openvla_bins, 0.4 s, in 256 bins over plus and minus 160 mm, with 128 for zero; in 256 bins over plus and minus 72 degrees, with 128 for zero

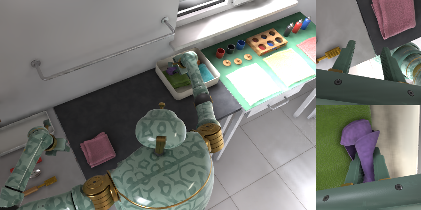R 102 -221 1858, -34 15 93, -41 -91 0, 16. L -424 195 1338, 10 33 94, 99 1 -11, 45. Base. Camera 1451, 6 -56 -83

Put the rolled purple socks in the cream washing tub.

123 121 136 130 127 129 32 128 128 128 128 128 128 104 128 128 128
